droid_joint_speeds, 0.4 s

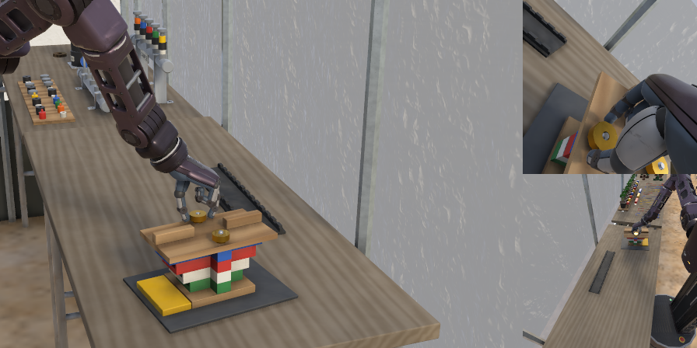R joints -3 119 -51 127 -2 -24 124, 321 -426 127, 1 1 -100, 96 -29 0, 20, tips 12 16 104, 13 60 105, 6 38 53, -8 35 47, -18 35 43. Torso joints 709. Base. Camera -357 -1494 676, 57 75 -35, 80 -60 2

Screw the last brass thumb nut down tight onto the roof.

[0.99, -0.42, -0.41, -0.80, -0.91, 1.97, -0.99, 0.76, 0.000, 0.000, 0.000, 0.000, 0.000, 0.000, 0.000, -0.002, 0.015, 0.001, -0.004, 0.011, 0.000, -0.002, 0.009, 0.000, 0.000, 0.000, 0.000]
